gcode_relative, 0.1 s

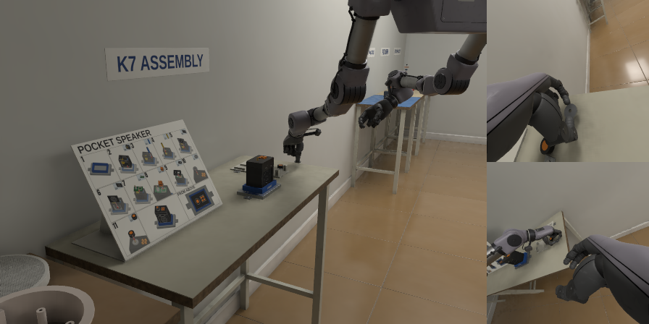R 475 -77 194, -66 63 -41, 75 48 -46, 43, tips 15 18 124, 23 76 126, 5 76 125, -11 40 66, -27 37 59. L 554 204 18, 0 0 -100, -97 23 0, 12, tips 16 -26 108, 22 -64 109, 5 -43 70, -11 -40 62, -27 -38 56. Base. Camera -999 869 491, 93 -26 -27, -27 -96 0

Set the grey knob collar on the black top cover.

T1 G91 G1 X0.0 Y0.0 Z0.0 A0.0 B0.0 C0.0 S43.3
T2 G91 G1 X-9.5 Y10.1 Z16.0 A-0.5 B0.0 C2.3 S0.0
T2 M100 (thumb) 0.2 -1.1 0.3
T2 M100 (index) 0.0 1.1 0.1
T2 M100 (middle) 0.0 0.0 -1.7
T2 M100 (ring) 0.0 -1.0 -1.7
T2 M100 (little) 0.0 0.0 -1.6
